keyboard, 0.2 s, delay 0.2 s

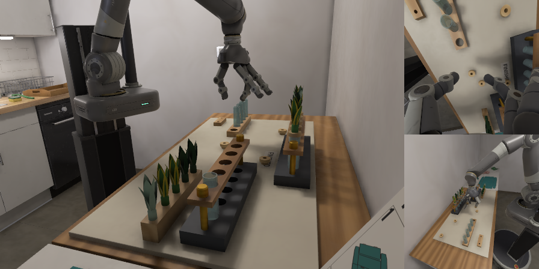R 106 182 1033, 0 100 -1, 76 -1 -65, 55, tips 0 -40 175, 30 125 157, 0 38 178, -30 124 157. Camera 380, -2 30 95, 100 5 0

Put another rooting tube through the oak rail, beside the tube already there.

> d9 f5 w44
